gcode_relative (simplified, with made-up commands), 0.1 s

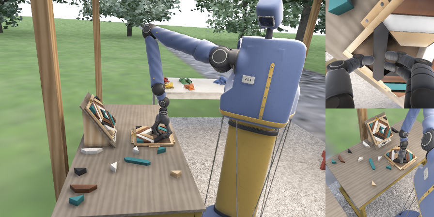R 160 -570 883, -1 -1 -100, -14 -99 1, 25, tips 0 -25 159, 15 22 161, -15 22 161. Base. Camera 1479 120 1659, -83 -44 -35, -49 87 6

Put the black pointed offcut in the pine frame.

G91 G1 X0.0 Y-0.3 Z-2.5 A0.0 B0.0 C-0.2 S10.1
